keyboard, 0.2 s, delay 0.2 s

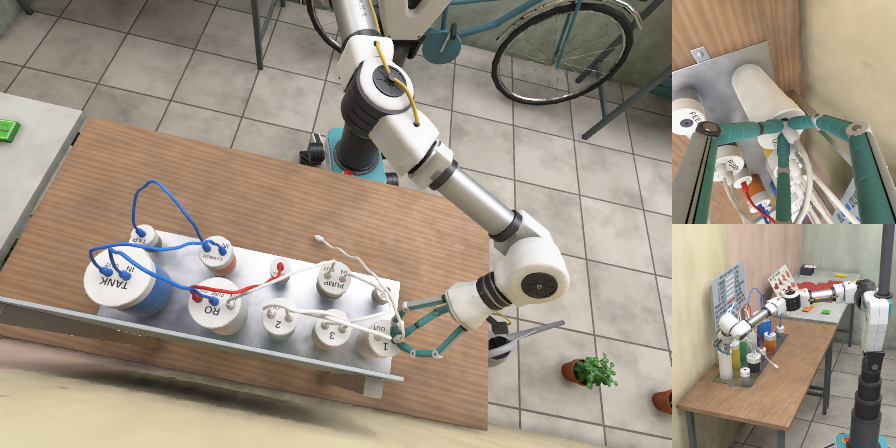R 222 725 61, -52 81 -27, -65 -58 -49, 8, tips 0 -7 197, 10 6 197, -10 5 197. Base. Camera 909, 12 92 38, 99 -13 0

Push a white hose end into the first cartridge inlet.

> r3 x8 thumb 0 -1 1 index 11 4 5 middle -12 2 5
